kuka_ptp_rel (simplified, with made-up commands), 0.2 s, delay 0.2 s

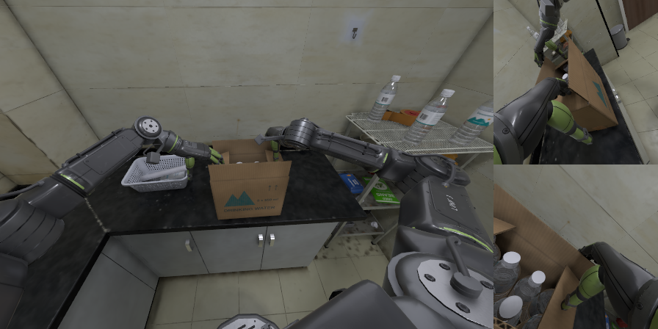R joints 69 67 -65 114 38 -69 63, 553 -335 1066, 29 -6 -95, 93 -21 30, 96, tips 10 -13 122, 21 105 124, 4 106 125, -12 107 122, -27 101 104. L joints 84 10 -78 57 115 -69 -57, 541 -73 1045, -2 -14 -99, 14 98 -14, 96, tips 15 12 123, 21 -108 123, 3 -102 125, -13 -107 122, -27 -101 104. Torso joints 467. Base. Head -23 41. Camera 101 -36 1444, 70 -30 -65, -40 -92 0

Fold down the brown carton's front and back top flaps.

R: PTP_REL {A1 -2.07, A2 2.80, A3 -0.04, A4 1.24, A5 -0.53, A6 8.77, A7 -2.81}
R: SET_thumb({thumb_x 1.3, thumb_y 1.3, thumb_z 0.7})
L: PTP_REL {A1 -0.58, A2 -0.11, A3 -0.08, A4 0.18, A5 -0.39, A6 0.50, A7 -0.04}
L: SET_index({index_x -0.1, index_y 1.4, index_z 0.7})
